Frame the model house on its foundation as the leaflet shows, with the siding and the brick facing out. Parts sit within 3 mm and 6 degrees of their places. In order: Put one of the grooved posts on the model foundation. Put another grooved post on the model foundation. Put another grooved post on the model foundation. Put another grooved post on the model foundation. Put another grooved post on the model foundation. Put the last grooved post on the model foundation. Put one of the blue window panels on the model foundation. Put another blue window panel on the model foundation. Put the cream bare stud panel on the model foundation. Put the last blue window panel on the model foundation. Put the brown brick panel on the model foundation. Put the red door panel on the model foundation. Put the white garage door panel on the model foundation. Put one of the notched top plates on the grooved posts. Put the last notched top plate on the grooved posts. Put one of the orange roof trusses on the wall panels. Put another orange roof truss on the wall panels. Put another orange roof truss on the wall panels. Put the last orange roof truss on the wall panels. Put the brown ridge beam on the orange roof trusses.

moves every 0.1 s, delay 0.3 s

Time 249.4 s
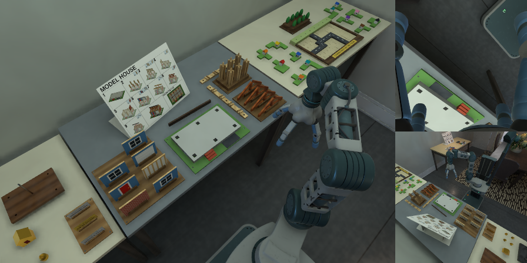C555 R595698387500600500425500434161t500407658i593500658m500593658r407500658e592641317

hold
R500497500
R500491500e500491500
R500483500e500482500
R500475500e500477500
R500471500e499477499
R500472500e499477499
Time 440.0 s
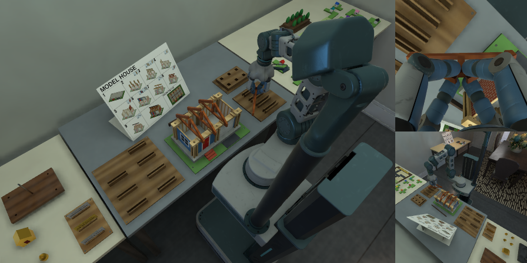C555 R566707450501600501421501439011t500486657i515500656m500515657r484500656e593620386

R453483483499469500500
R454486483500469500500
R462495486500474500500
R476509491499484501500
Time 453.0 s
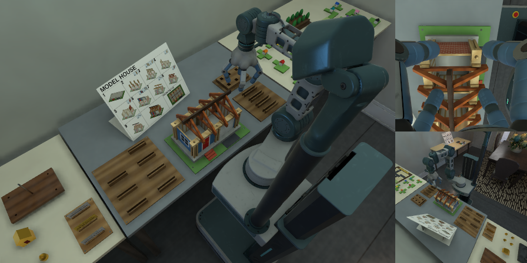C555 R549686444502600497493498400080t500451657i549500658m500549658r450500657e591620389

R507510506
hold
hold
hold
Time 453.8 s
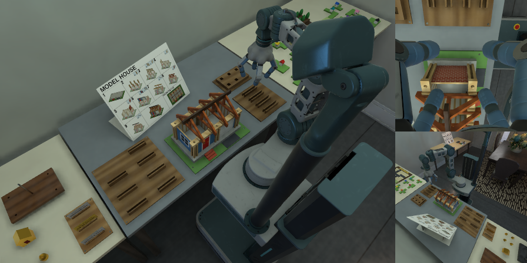C555 R564689454500600500493500400080t500451657i549500658m500549658r450500657e593620388

hold
hold
hold
hold
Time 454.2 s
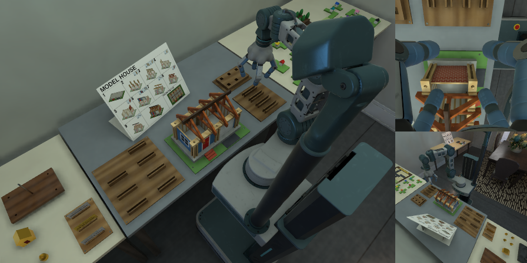C555 R563689454500600500493500400080t500451657i549500658m500549658r450500657e593620388

hold
hold
hold
hold
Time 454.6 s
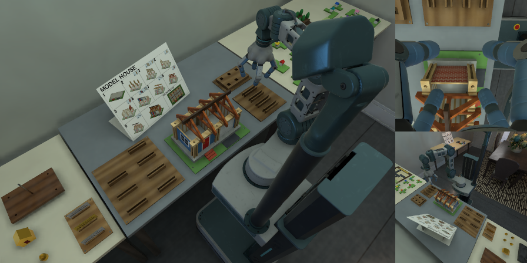C555 R563689454500600500493500400080t500451657i549500658m500549658r450500657e593620388

done
